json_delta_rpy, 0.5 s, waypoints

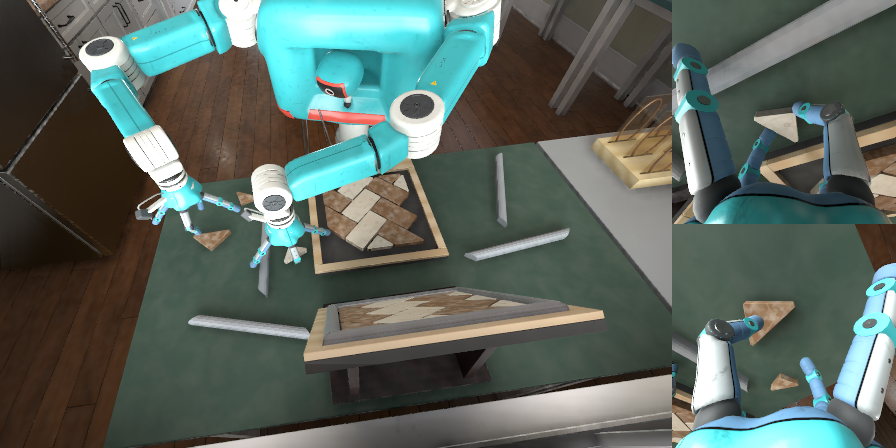R 475 -297 62, 1 0 -100, -93 -37 0, 62, tips 0 -37 123, 96 0 108, 0 37 123, -96 0 108. L 496 -61 17, 0 0 -100, -79 -62 0, 31, tips 0 22 123, 93 0 111, 0 -23 123, -94 0 110. Base. Camera 832 152 629, -57 -16 -81, -21 98 -5

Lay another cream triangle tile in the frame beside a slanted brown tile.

{"right": {"position": {"x": 0.0, "y": 0.0, "z": 0.1}, "thumb": {"thumb_x": 0.0, "thumb_y": -0.5, "thumb_z": 0.0}, "index": {"index_x": -0.4, "index_y": 0.0, "index_z": 0.0}, "middle": {"middle_x": 0.0, "middle_y": 0.3, "middle_z": 0.0}, "ring": {"ring_x": 0.5, "ring_y": 0.0, "ring_z": 0.6}}, "left": {"position": {"x": -0.7, "y": 0.4, "z": 24.0}, "grip": 0.12, "thumb": {"thumb_x": 0.0, "thumb_y": -7.7, "thumb_z": -2.2}, "index": {"index_x": -9.2, "index_y": 0.0, "index_z": 6.2}, "middle": {"middle_x": 0.0, "middle_y": 9.6, "middle_z": -3.1}, "ring": {"ring_x": 5.5, "ring_y": 0.0, "ring_z": 4.2}}}
